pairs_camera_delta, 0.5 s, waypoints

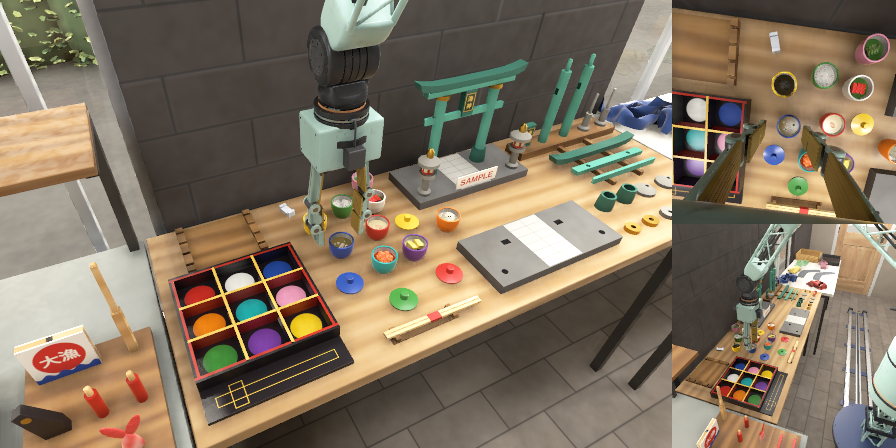R 5 4 885, -2 76 65, 90 -27 34, 72. Base. Camera 1468, 1 -75 -66

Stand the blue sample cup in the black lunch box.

position x=+7 y=-5 z=+6 rotation rx=+0.8 ry=+0.3 rz=-0.4
